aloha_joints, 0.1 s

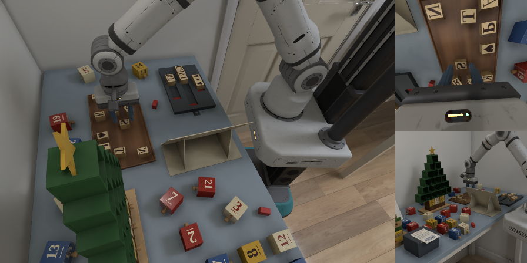R joints -11 37 96 0 47 87, 617 107 53, 0 0 -100, 97 25 0, 39. Torso joints 434. Base. Camera 463 564 601, -11 -60 -79, -99 4 11
[-0.189, 0.646, 1.672, -0.001, 0.827, 1.510, 0.35, 0.434, 0.000, 0.000, 0.000]

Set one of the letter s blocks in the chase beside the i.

[-0.187, 0.654, 1.675, 0.000, 0.816, 1.507, 0.35, 0.434, 0.000, 0.000, 0.000]
